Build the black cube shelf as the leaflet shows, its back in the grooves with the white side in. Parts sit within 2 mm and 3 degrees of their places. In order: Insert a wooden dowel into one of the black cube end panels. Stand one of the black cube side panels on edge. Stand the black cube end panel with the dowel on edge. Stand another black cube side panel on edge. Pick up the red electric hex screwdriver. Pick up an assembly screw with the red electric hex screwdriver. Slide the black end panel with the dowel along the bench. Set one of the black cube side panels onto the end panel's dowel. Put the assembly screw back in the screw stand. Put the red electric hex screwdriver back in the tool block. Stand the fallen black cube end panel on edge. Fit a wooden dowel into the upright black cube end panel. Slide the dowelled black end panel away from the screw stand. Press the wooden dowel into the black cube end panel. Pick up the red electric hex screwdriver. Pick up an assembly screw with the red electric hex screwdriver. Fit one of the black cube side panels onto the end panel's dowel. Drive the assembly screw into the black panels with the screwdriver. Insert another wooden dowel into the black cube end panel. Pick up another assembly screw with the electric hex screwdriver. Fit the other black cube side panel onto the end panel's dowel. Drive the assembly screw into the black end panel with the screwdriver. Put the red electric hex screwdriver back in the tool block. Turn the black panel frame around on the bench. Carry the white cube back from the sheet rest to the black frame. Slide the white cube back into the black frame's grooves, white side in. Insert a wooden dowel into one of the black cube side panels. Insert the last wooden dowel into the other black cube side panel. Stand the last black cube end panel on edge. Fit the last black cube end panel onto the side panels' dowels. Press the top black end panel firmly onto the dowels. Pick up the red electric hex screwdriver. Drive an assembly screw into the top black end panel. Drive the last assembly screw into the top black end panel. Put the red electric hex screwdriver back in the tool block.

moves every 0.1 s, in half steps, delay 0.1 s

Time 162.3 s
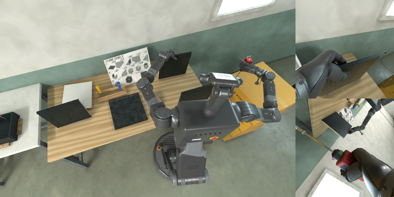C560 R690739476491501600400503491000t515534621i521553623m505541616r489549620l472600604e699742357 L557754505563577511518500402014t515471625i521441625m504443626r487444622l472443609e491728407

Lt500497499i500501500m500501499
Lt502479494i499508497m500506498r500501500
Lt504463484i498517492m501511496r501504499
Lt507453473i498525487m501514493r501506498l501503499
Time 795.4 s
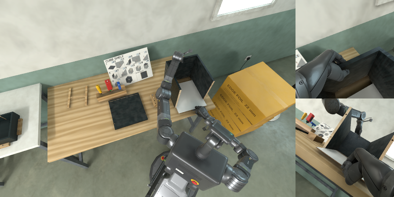C560 R598817406453567557463426557000t521544580i517547624m506543575r490540566l477539560e672793299 L571755495542590510521501402009t515465624i520441625m503441625r488443622l472444609e526754406

R488498544
R490498535
R493496528i499503501
R494496521
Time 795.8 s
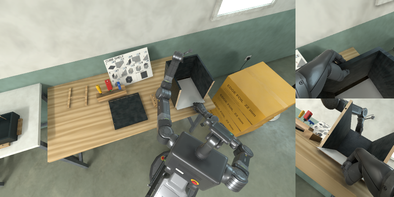C560 R596817413453568557463426557000t521544580i518545624m506543575r490540566l477539560e666794306 L571755495541590510521501402009t515465624i520441625m503442625r488443622l472444609e526754406

hold
Ri499504501
Ri499504501
Ri499503501
Ri500502501
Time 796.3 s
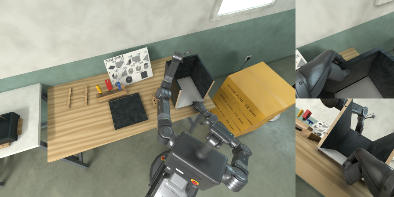C560 R595817416453567557463426557000t521544580i517547624m506543575r490540566l477539560e664794308 L571755495541590510521501402009t515465624i520441625m503441625r488443622l472444609e526754406

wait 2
Lt505457474r500507497l502502499
Ri499500500
hold
R500498500
R499498504
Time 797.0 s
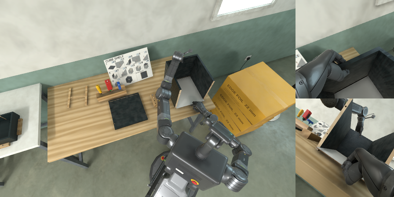C560 R595817416453567557463426557000t521544580i517548625m506543575r490540566l477539560e664794308 L571755495541590510521501402009t515465624i520441625m503442625r487443622l473444609e526754406

R498496509
R497496510
R497496510
R497498510i500501500
